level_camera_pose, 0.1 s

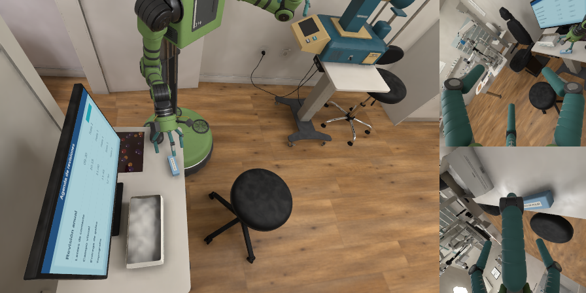R -52 799 448, 24 72 -66, -26 70 67, 102. L 315 341 789, -23 28 -93, -90 31 32, 102. Camera 1685, 15 84 52, 99 -17 0
R487700362524572434474570567102 L579585447477528407410531532102

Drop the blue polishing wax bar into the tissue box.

R487701363525574437473568569102
